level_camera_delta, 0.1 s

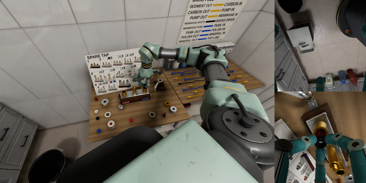R 54 518 496, 0 100 -2, -65 -1 -76, 18, tips 0 -16 146, 15 9 146, -15 9 145. L -495 314 -8, 0 100 0, 85 0 53, 142, tips 0 82 147, 71 -41 147, -71 -41 147. Base. Head -32 50. Camera 652, 0 77 64, 100 0 0

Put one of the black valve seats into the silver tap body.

R502516499500500500485t500504498i495496497m505497498 L500500500500500500500 B500500500
